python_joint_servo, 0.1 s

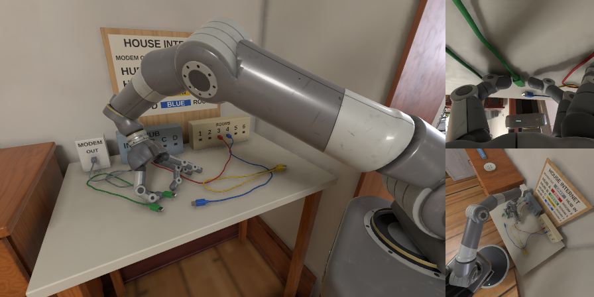R joints -25 60 -32 64 -14 114 50, 616 92 828, -50 -7 -86, -2 -100 9, 30, tips 0 -27 157, 30 125 157, 0 26 160, -30 124 157. Torso joints 661. Base. Camera 164 402 1223, 55 -72 -42, -79 -61 1
arm.servo_j([-0.440, 1.052, -0.552, 1.110, -0.249, 1.993, 0.868])
arm.gripper.move(0.030)
arm.move_thumb(0.000, -0.027, 0.157)
arm.move_index(0.030, 0.125, 0.157)
arm.move_middle(0.000, 0.026, 0.160)
arm.move_ring(-0.030, 0.124, 0.157)
torso.move(0.661)
base.move(0.000, 0.000, 0.000)

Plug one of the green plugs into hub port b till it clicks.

arm.servo_j([-0.442, 1.057, -0.552, 1.114, -0.244, 1.982, 0.872])
arm.move_thumb(0.000, -0.028, 0.158)
arm.move_index(0.030, 0.125, 0.156)
arm.move_middle(0.000, 0.025, 0.160)
